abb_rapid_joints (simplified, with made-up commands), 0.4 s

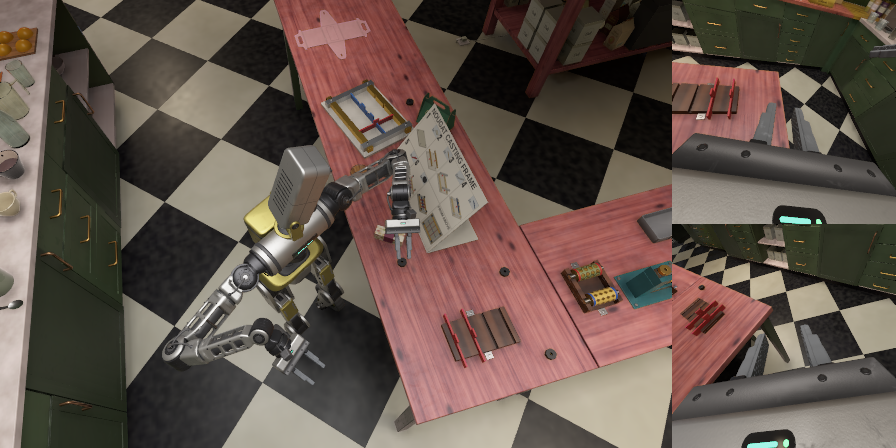R joints 65 84 -38 138 -111 67 45, 434 -267 1215, 83 18 -53, 21 -98 0, 46. L joints 24 80 10 137 -81 58 11, 383 199 1242, 64 -61 -46, -69 -73 0, 23. Torso joints 473. Base. Camera 682 -364 2547, -37 33 -87, 71 70 -3
T_ROB_R: MoveAbsJ [64.6,83.7,-37.6,138.1,-111.1,67.1,45.5], v10, fine, tool0;
T_ROB_R: g_MoveTo 46.3;
T_ROB_L: MoveAbsJ [24.2,79.5,9.7,137.4,-81.2,57.9,11.1], v10, fine, tool0;
T_ROB_L: g_MoveTo 23.3;
Set_torso [473.3];
Set_base [0.0,0.0,0.0];

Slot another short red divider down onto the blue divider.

T_ROB_R: MoveAbsJ [64.7,83.6,-37.6,138.0,-111.1,67.2,45.5], v10, fine, tool0;
T_ROB_L: MoveAbsJ [16.3,69.0,10.4,128.2,-81.5,59.4,-7.6], v150, fine, tool0;
T_ROB_L: g_MoveTo 26.3;
Set_base [0.3,0.0,0.0];
